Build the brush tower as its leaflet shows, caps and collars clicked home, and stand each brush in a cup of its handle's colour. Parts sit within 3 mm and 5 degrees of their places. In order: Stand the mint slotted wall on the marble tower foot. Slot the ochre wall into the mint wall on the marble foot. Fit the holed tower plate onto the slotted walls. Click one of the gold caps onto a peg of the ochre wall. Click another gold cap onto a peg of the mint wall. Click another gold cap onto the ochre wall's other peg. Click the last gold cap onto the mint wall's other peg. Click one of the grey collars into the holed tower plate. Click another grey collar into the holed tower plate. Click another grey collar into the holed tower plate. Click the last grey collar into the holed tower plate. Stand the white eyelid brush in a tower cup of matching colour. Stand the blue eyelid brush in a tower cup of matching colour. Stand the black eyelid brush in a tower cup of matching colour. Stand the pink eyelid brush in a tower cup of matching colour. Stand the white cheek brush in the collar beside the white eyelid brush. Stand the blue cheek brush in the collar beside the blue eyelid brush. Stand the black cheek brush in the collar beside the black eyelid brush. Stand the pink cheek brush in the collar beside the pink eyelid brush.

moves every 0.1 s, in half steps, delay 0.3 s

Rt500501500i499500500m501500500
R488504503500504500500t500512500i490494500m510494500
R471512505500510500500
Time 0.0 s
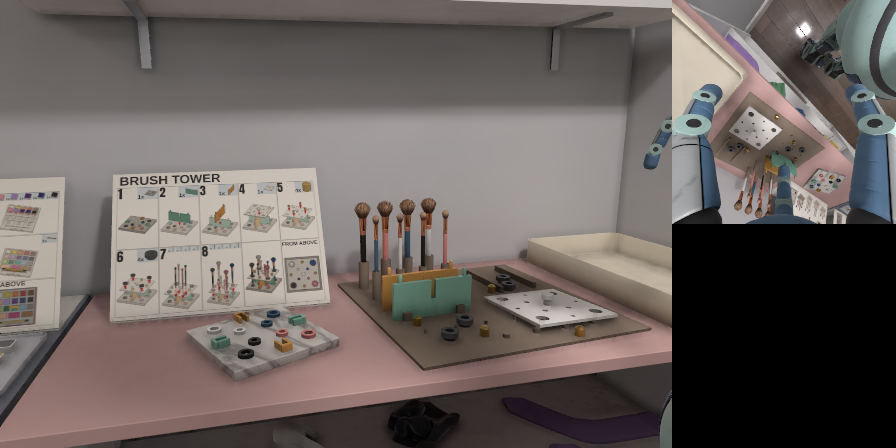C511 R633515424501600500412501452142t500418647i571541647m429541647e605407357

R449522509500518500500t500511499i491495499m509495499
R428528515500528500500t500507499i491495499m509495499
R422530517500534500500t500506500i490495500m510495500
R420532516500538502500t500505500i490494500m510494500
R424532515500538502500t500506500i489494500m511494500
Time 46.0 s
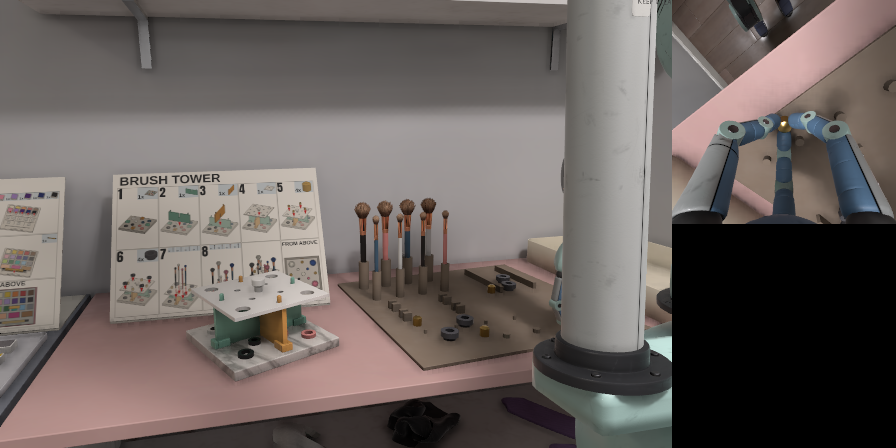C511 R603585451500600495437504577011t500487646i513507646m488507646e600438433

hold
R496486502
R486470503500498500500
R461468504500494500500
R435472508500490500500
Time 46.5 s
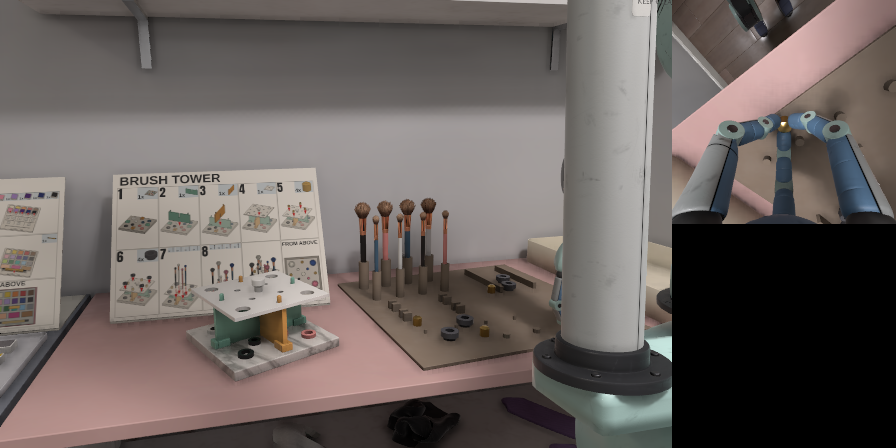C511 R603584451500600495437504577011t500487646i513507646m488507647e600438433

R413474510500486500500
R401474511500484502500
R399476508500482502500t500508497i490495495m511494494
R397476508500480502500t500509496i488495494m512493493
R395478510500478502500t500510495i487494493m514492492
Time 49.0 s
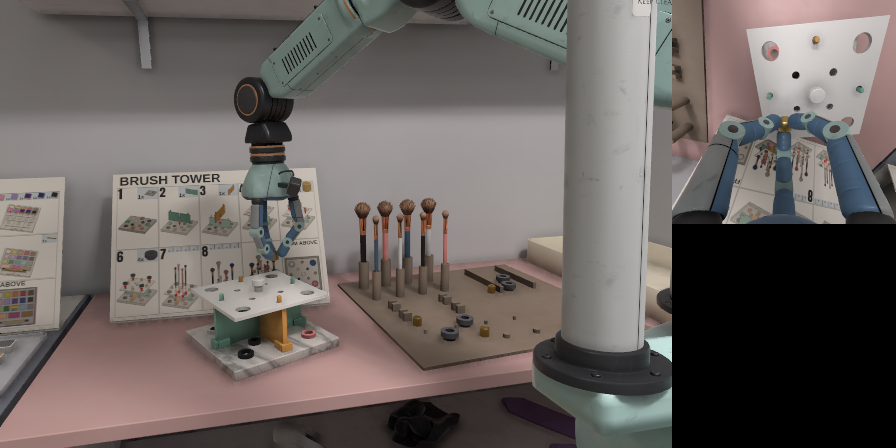C511 R472553465503600497400503494011t500488646i512507646m488507647e535455417

R484520502
R496512502
hold
hold
R500500500
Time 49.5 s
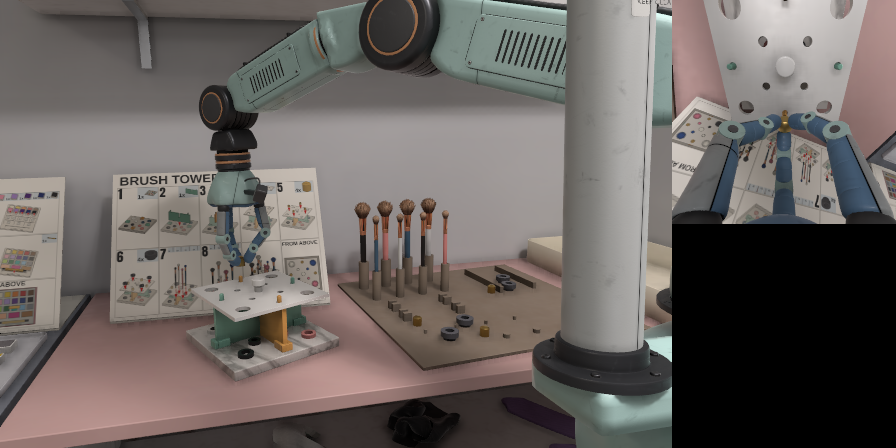C511 R460556466503600498401502488011t500488646i512507646m488507647e526473418

Rt500509496i487493492m515493491
hold
hold
R500502500
R500508500
R500512502
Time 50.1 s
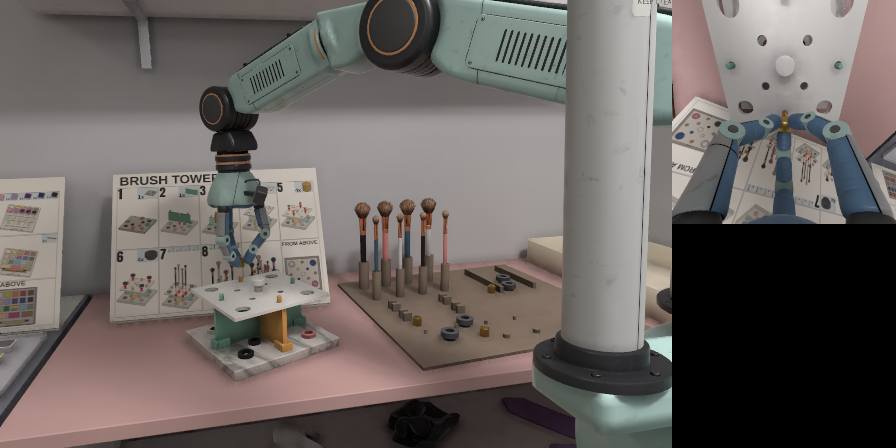C511 R460556466502600498401502488011t500488646i512507646m489507646e526473418

R500512502
R498510500
R498510500
R500512502m513493493
R500512502
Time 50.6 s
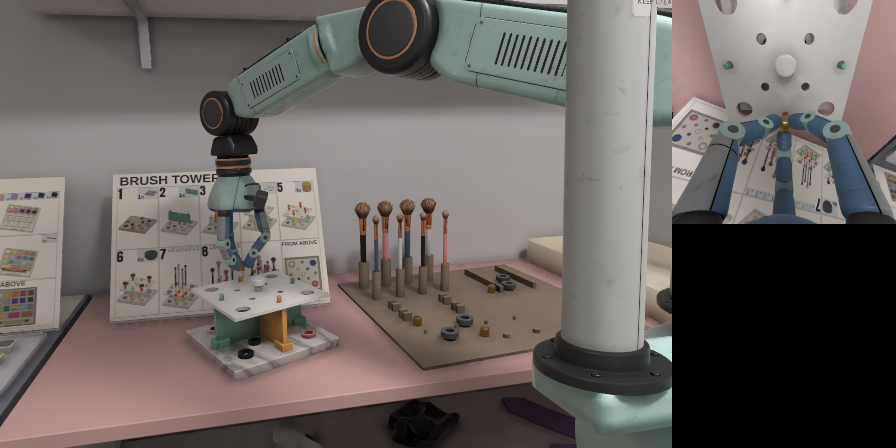C511 R460558466502600498401502488011t500487646i512507646m489507646e526474418

R500510500
R500510500
R500512500
R500512500
R500512498
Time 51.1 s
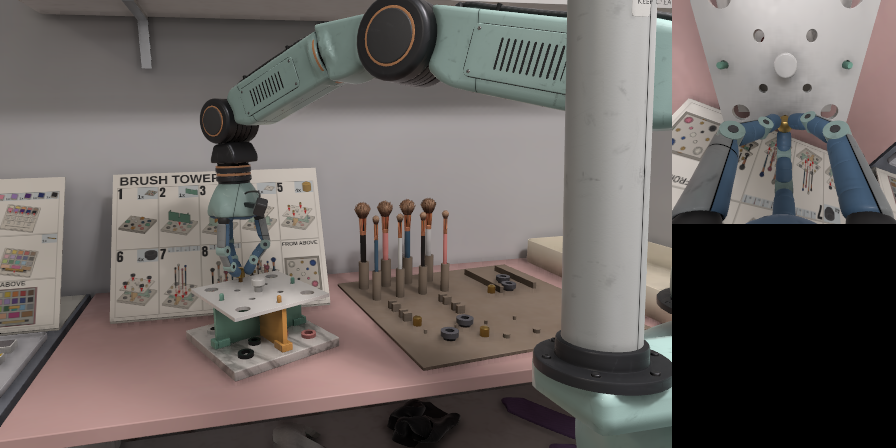C511 R460561466502600498401502488011t500487646i512507646m489507646e525476418

R500512498
R500512500
hold
hold
R500504500t500508496i490495495m511495494
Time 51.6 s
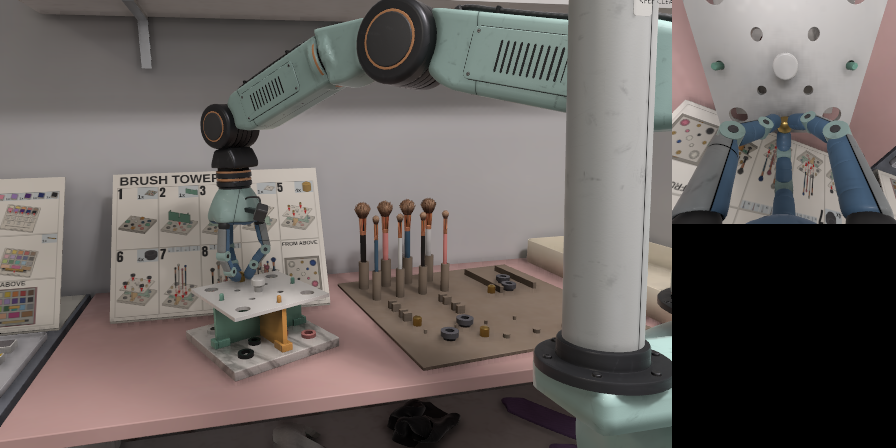C511 R460563466502600498401502488010t500487646i512507645m488507646e525477418

R500500500t500503499i496498498m504498498
R500500500t500499500i501500500m499500500
Rt500497500i502501500m497501500
Rt500495500i504502500m496502500
hold
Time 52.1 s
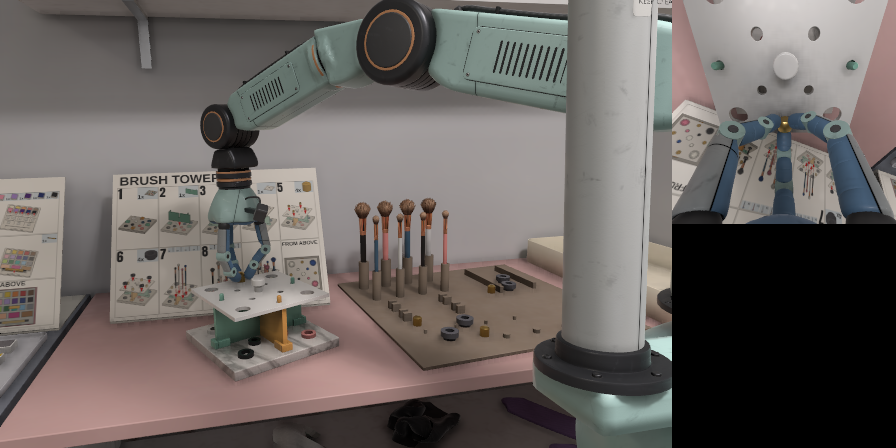C511 R460563466502600498401502488012t500487646i513507646m488507646e525477418

Rt500496500i502501500
R500496500m498501500
R500482500t500498500i501501500m498501500
R506468501500502500500
R526466504500504500500i501501501
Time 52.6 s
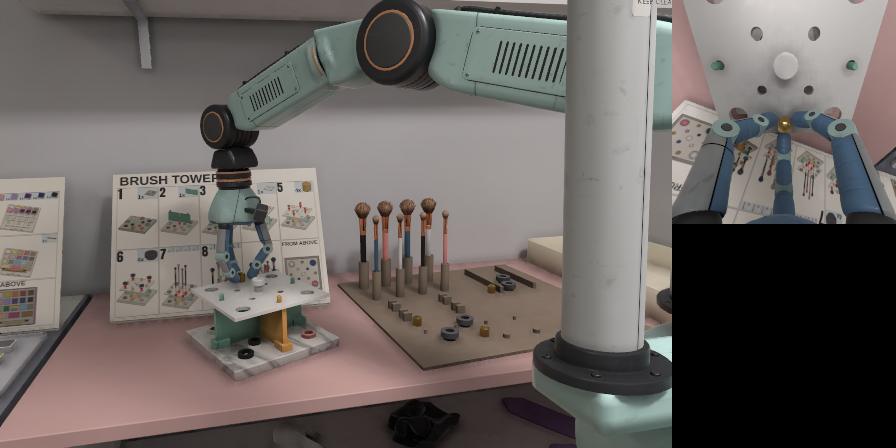C511 R460563466502600498401502488021t500481647i517509646m484509646e525477418

R549472509500508500500
R577484513502512500500
R595496517502514500500
R603502518502516498500
R603508518502518498500
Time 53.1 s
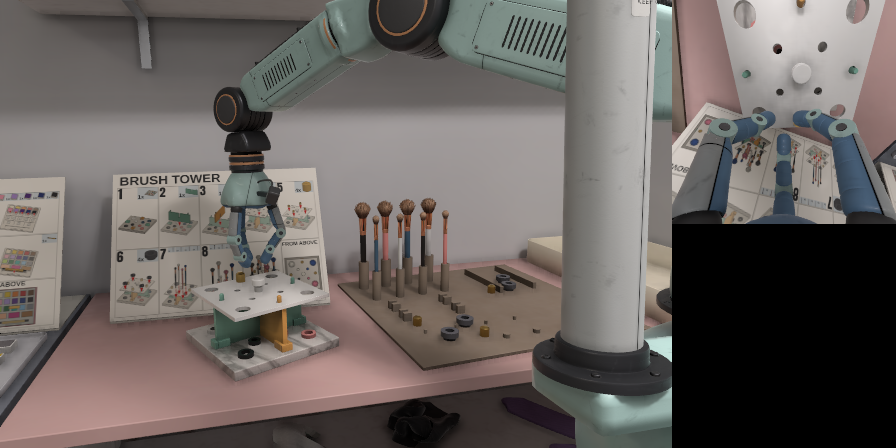C511 R467556468502600498400502492025t500480647i518510647m483510646e529467418

R603512516500520500500
R601514516500520500500
R603516518502522498500
R603516518502522498500
R601516518502522500500
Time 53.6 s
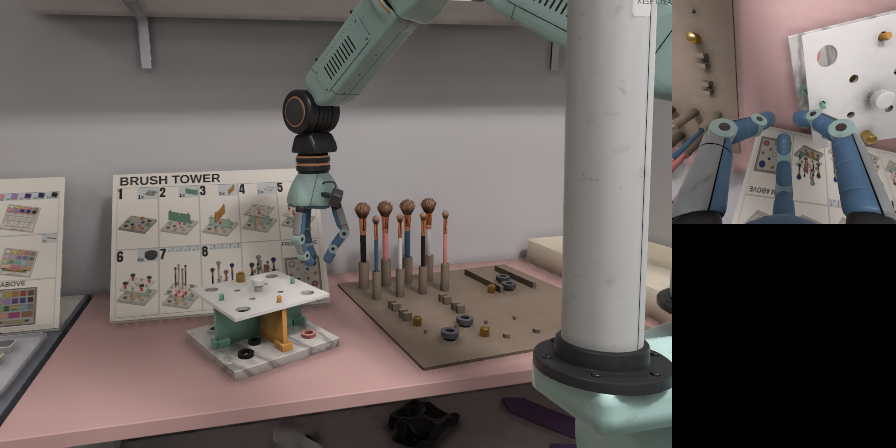C511 R496558472501600499400501509025t500480647i518510647m482510646e544449421

R603516518502522500500
R601516518502522500500
R601516520502522500500
R600516524502522500500
R600516528502522498500
